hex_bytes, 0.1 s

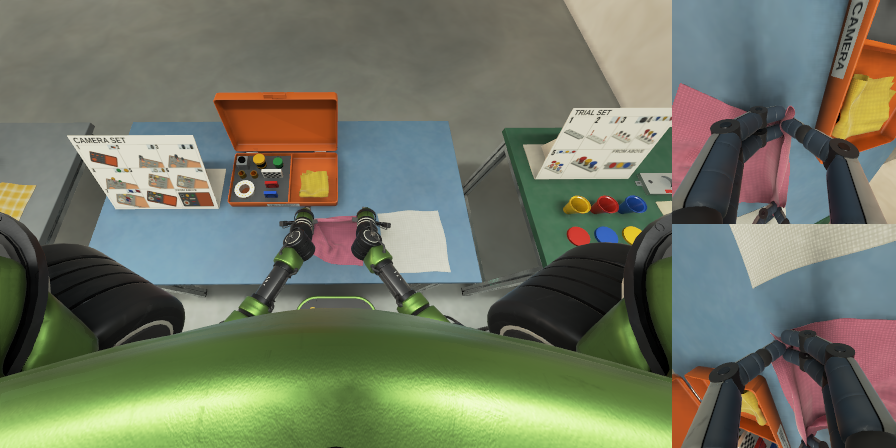R 103 905 365, 2 93 37, -11 37 -92, 0, tips 0 -7 143, 12 5 145, -12 5 145. L -102 904 362, 3 93 37, -1 -37 93, 0, tips 0 6 142, 12 -7 144, -12 -7 145. Base. Head 0 69. Camera 953, 0 93 36, 100 0 0

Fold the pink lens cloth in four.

800800800800800800FF8800800800800800800800800800800800800800800800FFF800800800800800800800800800800800800800800
